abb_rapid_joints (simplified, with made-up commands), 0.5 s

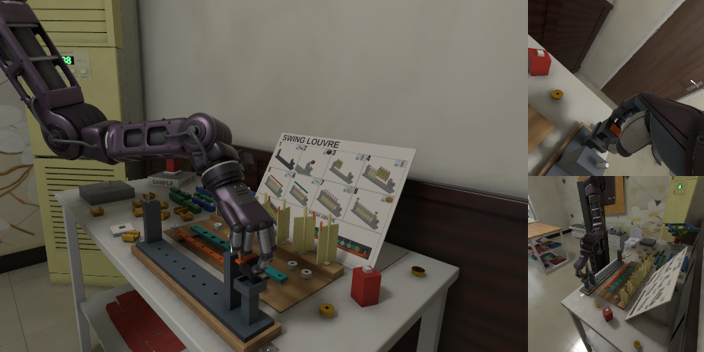R joints 19 11 61 78 -29 -64 30, 319 -577 910, 0 0 -100, 1 -100 0, 23, tips 13 20 104, 20 55 106, 5 55 106, -9 35 47, -18 35 43. Torso joints 851. Base. Camera 34 -905 1143, 66 71 -23, 74 -68 2
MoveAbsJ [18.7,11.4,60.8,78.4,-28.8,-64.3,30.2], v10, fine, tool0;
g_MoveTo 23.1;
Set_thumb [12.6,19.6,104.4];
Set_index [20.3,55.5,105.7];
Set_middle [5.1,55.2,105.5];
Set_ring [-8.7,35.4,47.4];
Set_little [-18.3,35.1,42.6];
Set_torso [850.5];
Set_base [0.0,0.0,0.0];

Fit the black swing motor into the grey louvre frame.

MoveAbsJ [18.1,11.3,60.9,78.8,-28.0,-64.3,29.5], v10, fine, tool0;
g_MoveTo 7.6;
Set_thumb [14.6,42.6,97.4];
Set_index [18.3,43.5,101.7];
Set_middle [5.1,44.2,100.5];
Set_ring [-8.7,36.4,46.4];
Set_little [-18.0,35.1,42.4];
Set_base [0.0,-0.2,0.0];
